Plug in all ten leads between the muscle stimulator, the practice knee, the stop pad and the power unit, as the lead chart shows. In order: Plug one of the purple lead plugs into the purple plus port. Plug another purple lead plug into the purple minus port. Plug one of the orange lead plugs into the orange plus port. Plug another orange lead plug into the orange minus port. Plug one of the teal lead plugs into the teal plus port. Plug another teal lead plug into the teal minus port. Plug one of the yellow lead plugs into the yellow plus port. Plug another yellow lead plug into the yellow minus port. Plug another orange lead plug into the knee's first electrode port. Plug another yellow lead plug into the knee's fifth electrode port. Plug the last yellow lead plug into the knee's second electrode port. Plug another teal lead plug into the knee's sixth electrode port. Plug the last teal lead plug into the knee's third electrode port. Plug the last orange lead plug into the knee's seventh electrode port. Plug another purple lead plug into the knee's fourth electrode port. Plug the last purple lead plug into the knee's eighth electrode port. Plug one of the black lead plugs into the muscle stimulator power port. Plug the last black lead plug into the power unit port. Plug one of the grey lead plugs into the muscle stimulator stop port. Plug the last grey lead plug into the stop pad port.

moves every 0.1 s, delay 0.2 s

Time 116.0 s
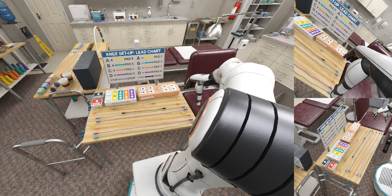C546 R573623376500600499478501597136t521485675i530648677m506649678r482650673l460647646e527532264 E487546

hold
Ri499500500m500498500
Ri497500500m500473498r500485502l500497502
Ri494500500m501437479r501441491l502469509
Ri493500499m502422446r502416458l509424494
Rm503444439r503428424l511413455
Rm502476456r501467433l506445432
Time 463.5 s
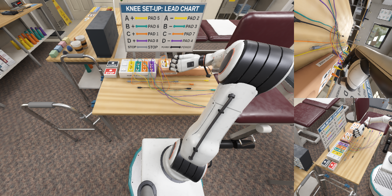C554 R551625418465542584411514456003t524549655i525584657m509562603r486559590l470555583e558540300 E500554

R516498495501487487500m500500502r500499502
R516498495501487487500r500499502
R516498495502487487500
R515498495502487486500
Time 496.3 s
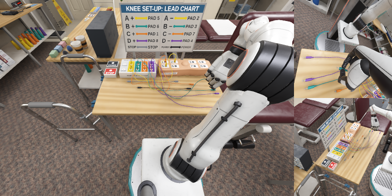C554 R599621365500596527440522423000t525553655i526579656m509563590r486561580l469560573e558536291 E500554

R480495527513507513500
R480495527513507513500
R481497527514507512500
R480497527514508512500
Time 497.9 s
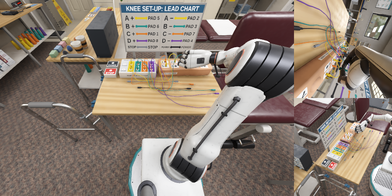C554 R563617419474541587404502471000t525554655i526579656m509563590r486561580l469560573e560539297 E500554

R493511513502501501500
R497508507
R499504502t503518490i504483490m500501499
Rt502514493i503487493m500501498r500501499l500500499
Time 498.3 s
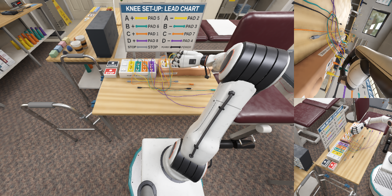C554 R557623429475535590404499474000t525554655i526579656m509563590r486561580l469560573e561543304 E500554

Rt501509495i502491495r499501498l500501498
Rt501508496i502492496l500500499
hold
Rm500500501r500500501
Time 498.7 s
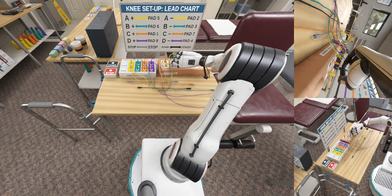C554 R557624430475535590403499474000t525553655i527579657m509564588r486562579l468560572e561543305 E500554

hold
hold
R500503499498500501500
R500507500495500503500
R500508500493500504500
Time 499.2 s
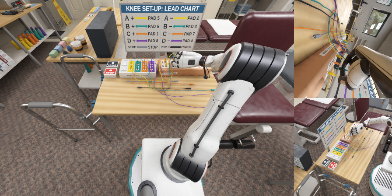C554 R557624430475535590403499474000t525553655i527579657m509564589r485562579l468560571e561543305 E500554

R500506500493500503500
R500506499495500502500
R500506499
R500506499
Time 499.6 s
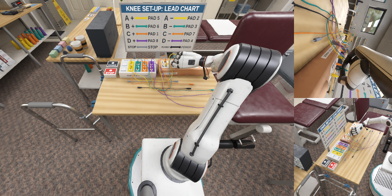C554 R557627430474541587404493474000t525553655i527579657m509564589r485562579l468560571e563545307 E500554

R500505499
R500505499
R500504499
R500502499
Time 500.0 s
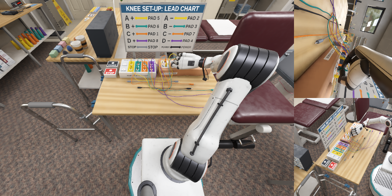C554 R557631430473544586404491474000t525553655i527579657m509564589r485562579l468560571e563546309 E500554

R500501499
Rt502511495i501490495l501500501
Rt502512493i501488493
Rt502514492i502486492
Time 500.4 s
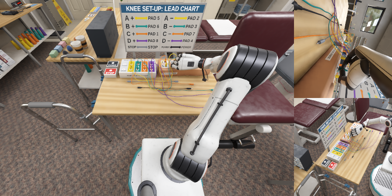C554 R557632430473543586404491474000t525553655i527579657m509564589r485562579l468560571e564547309 E500554

Rt503516491i503485491
Rt503518491i503483490
Rt504519490i504482489
Rt503519490
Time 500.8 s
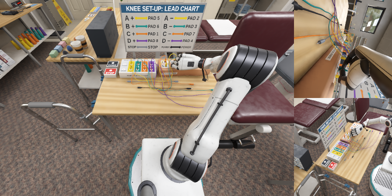C554 R557632430473543586404491474000t524553654i526579656m509564589r485562579l468560572e564547309 E500554

hold
R500500499t505515492i502485490r500500499l501500500
R499501499t505512494i503488493
R498501499t505509495i502491494m500500499l500500499
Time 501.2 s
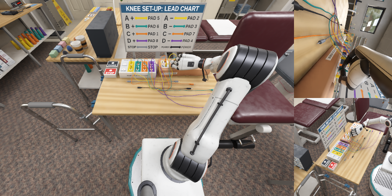C554 R557632430473543586404491474000t523554654i526579657m509564589r485562579l468560572e564547309 E500554

R499501499t505511495i502489493
R500502498t504513494i501487492m499500500l501500500
R500502498t504515492i503485491m500500501
Rt504517491i503484490
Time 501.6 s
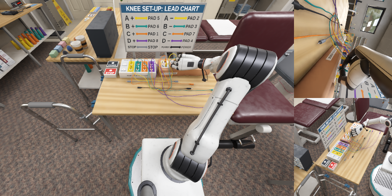C554 R557633430473543586404491474000t525553654i527579657m509564588r486562579l468560571e564547309 E500554

R499502499t504519490i504482489
Ri502481488
Ri504482489
hold
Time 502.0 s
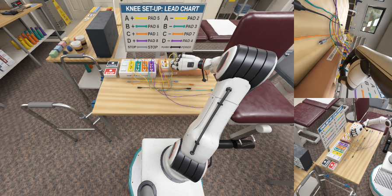C554 R557633430473543586404491474000t524553654i526579657m509564589r486562579l469560571e564547310 E500554

hold
R500501498
hold
R499502499
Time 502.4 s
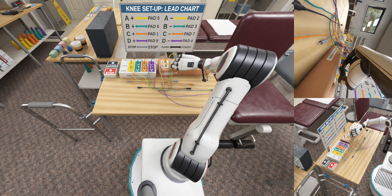C554 R557633430473543586404491474000t524553654i526579657m509564589r486562579l469560571e564547310 E500554

R498502500
R499503499
hold
R499501498
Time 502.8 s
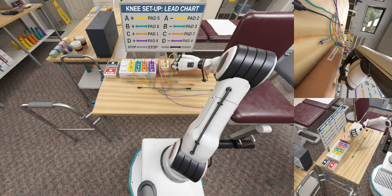C554 R557634430473543586404491474000t524553654i526579657m509564589r486562579l469560571e564547310 E500554

hold
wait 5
Rt503510496i502490495
Rt500499500i500499500l500500501
Ri500501500l500500501
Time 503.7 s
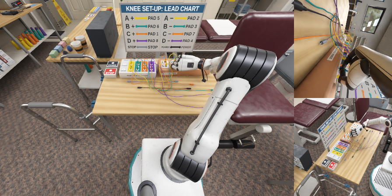C554 R557634430473543586404491474000t524553654i526579657m509564589r486562579l469560571e564547310 E500554

Rt500498500i500502500l501500500
Rt500498500i499503500l501500500
Rt500497500i499503500
Rt500496500i499505500m500498506r500498505l501498504
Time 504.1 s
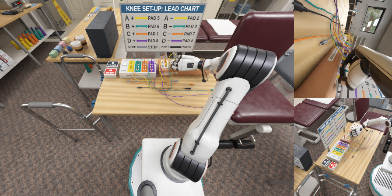C554 R557634430473544586404491474000t524552655i526580657m509565589r486562579l468560572e564547310 E500554

R500499499m500497510
Rm500497511r500497510l501497508
Rm499500509r500499506l500499505
R499496500501499500500m499500503r500501505
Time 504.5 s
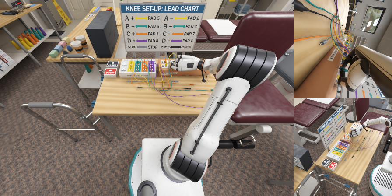C554 R557635430473543586404491474004t524548655i525586657m510562596r486560583l469558575e564547310 E500554

R499489500502498499500m499500503r500500503l501500502
R499485500503498499500m500500503r500500503l501500502
R499484500504498499500l501500502
R499489500503498499500m500501502r500499502l500500502
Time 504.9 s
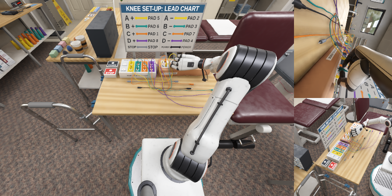C554 R557632430472542586404493472005t524547655i525586657m509561602r486559590l469556581e564547310 E500554

R500494499l500500502
hold
Rr500499501l501499502
hold
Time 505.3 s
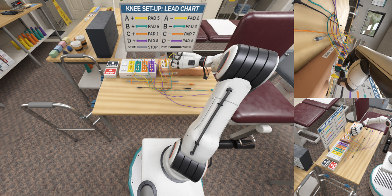C554 R557628430471540587405495470005t524547655i525586657m509561605r486558593l469556583e564546309 E500554

hold
Rt501505500i501494499
hold
Ri501494500
Rt500503500i500495500
Ri501495500m500500501
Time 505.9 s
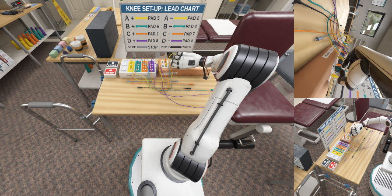C554 R557628430471540587405494470000t525552655i526582657m509562605r486557594l470555585e564546309 E500554

Rt500503500i501494500
R499498500t500504500
Rt500499500i500499500
R500499499t500502498i500497497m500500498r500500499l500500499
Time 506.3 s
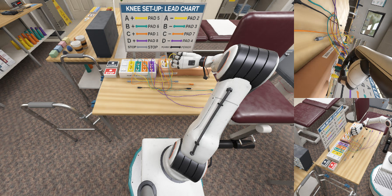C554 R557628430471540587405494470000t524554655i527576657m509561605r486557594l470555585e564546309 E500554

Rt500502498m500500496r500500497l500501497
Rt500505498i500496498r500500496
Ri501496499m500500497l501501497
Rt501506498i501495498m500500497r500501497l501500498
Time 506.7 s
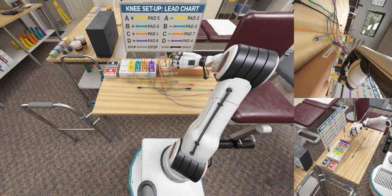C554 R557628430471540587405494470000t524554654i527575656m509562603r486557592l470556583e564546309 E500554

Rm500501497r500501497l500500498
Rt501506497i501494497m500501497l500500498
R500500499
R500501499t501508496i501493496m500500498r500501498l501501498
R500504498
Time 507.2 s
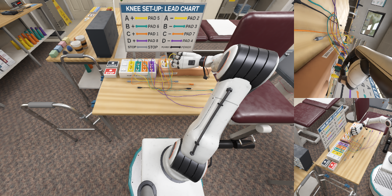C554 R557628430471540587405494470000t524555655i527575657m509563598r486558587l469556579e564546309 E500554

R500506498t502509496i502491496m500500498r499501498l500501498
R500508498i502491495
R500511498t503510495i502490494
R501513498t503510495i502489494
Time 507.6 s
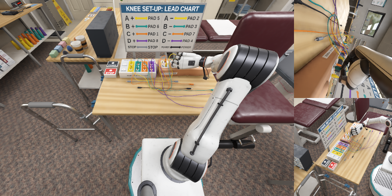C554 R557628430471539587405494470000t523555655i527575657m509563596r486559585l469558577e564546309 E500554

R500513498t503511495m500500499
R499509500t503512494i502488493r500500499
R499510501
R499510500t503513494i502487493m500500499r500501499l501500499
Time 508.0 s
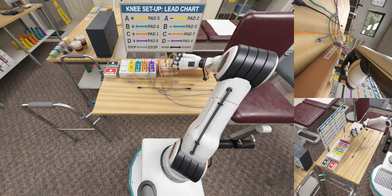C554 R557630430471539587405494470000t524555655i528575657m509563595r486559585l469558577e564547310 E500554

hold
Rt504514493i503486492m500500499r500501499l501500499
hold
Rt502515492i500484490m500500498r500501498l500500499
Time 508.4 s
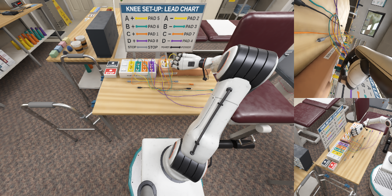C554 R557630430471539587405494471000t524555655i528576657m509563594r486559584l469558576e564547310 E500554

hold
R501514499t502517491i498484490l500501499
hold
Rt505518491i503483490m500501499r500500499l501501499
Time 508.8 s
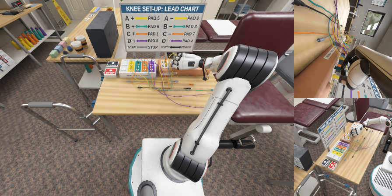C554 R557630430471539587405494471000t521555655i527575657m509563592r486560582l469558575e564547310 E500554

hold
R500507500t506516492i503485491l501500500
R500503500t504507495i501494495m500500503r500498503l501499502
R502499494t503497499i499505499m500498510r500498505l501497507
R506494485t503494500i498509500m500500509r500498511l501496507
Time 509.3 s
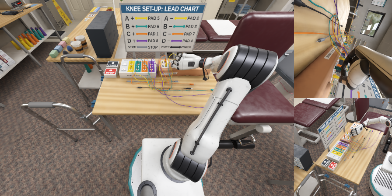C554 R557630430471539587405494470000t521556655i527575657m509564591r486560582l469559574e564547309 E500554

R514489476499498498500t502493501i498510501m500500504l500498507
R522486472496496494500i499505501m499500503r500499506l500500505
R525487475493493491500t500498500m499500503l500500502
R522491482492491489500r500500501l500500501
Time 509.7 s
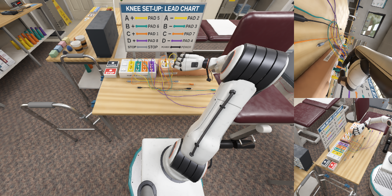C554 R560628424470541586405495470001t524551654i525583657m509563600r486557592l470555582e564544305 E500554

R519496487490491487500m500500503
R517497489490491486500
R517496489490491487500m500500502
R517497489490491487500
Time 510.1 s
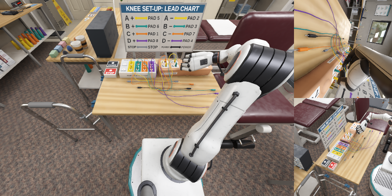C554 R570625414469557576410508457003t524549654i525585657m509562604r486557594l469555584e565543302 E500554

R517498489490491486500m500500501
R517499489490491486500
R517499489490491487500
R516499489490492487500
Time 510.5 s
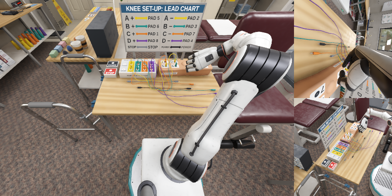C554 R578625408472572563420518443003t524549654i525585657m509562605r486557594l469555584e565544305 E500554

R517500489490492486500
R517500489490491486500
R516500489490491486500
R516501489490491487500
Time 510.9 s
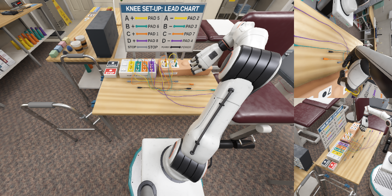C554 R586625403480585549432524430003t524549654i525585657m509562605r486557594l469555584e565547308 E500554

R517501489490492487500
R516502489490492486500
R516503489490491486500
R516503489490491486500
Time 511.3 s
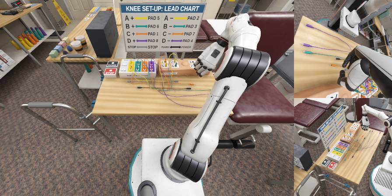C554 R594626397491593534447525419003t524549654i525585657m509562605r486557594l469555584e565550313 E500554

R516504489489492486500
R516505488489492486500
R516507489490491486500
R516507489491491486500
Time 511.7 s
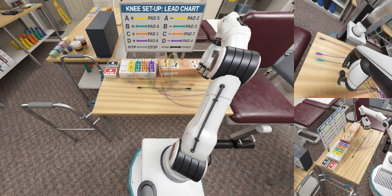C554 R601628392505597522462522410003t524549654i525585657m509562605r486557594l469555584e563552316 E500554

R515509489490491486500
R514510489490491486500
R513513490490491486500
R512516491490492486500
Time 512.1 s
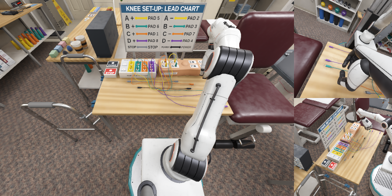C554 R610632386524597509481514403003t524549654i525585657m509562605r486557594l469555584e560552318 E500554

R509522493491492487500
R507527494493493489500
R504527496495496492500
R502522498
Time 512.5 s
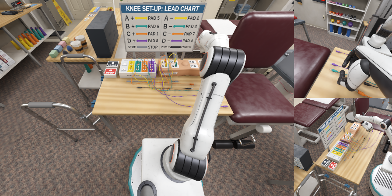C554 R616640382541591500495503400003t524549654i525585657m509562605r486557594l469555584e557553320 E500554

R500514499
R499505499
hold
R500499499500499500500
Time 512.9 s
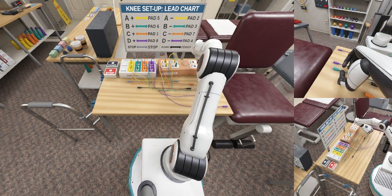C554 R617648382546589498497500400003t524549654i525585657m509562605r486557594l469555584e556556324 E500554

hold
hold
hold
R507506496500500498500
R515512493500500496500
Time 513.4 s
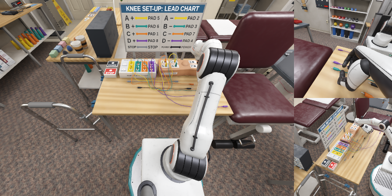C554 R617649382546589499498500400003t524549654i525585657m509562605r486557594l469555584e556556323 E500554

R517516493500499494500
R513516494500498492500
R507515495
R502512497
